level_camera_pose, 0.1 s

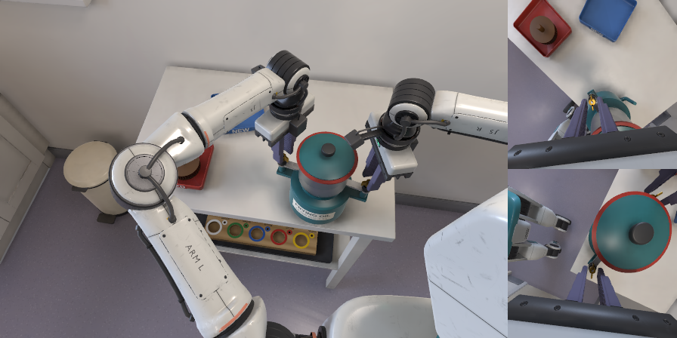R 228 707 366, 0 100 0, -14 0 99, 24. L 36 710 442, 0 100 0, 71 0 71, 24. Base. Camera 890, -4 87 49, 100 5 0
R557677341500600500486500599024 L509678361500600500571500571024 B500500500

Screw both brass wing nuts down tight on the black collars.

R557680341500600500487500599024 L509680360500600500574500568024
